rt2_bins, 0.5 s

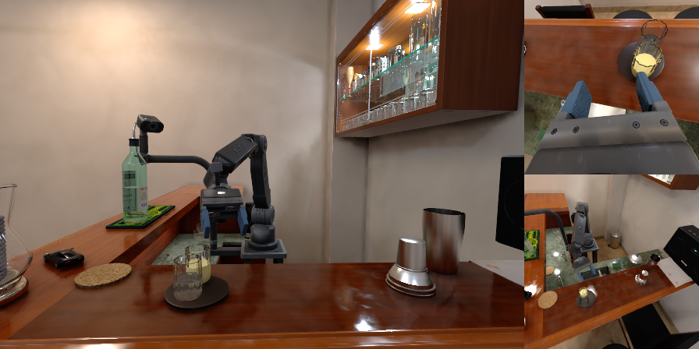R 535 -114 91, 81 23 -55, 28 -96 1, 72. Camera 1086 -63 245, -100 5 -6, 5 100 1

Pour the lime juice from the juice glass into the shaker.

0 139 91 112 133 118 92 60
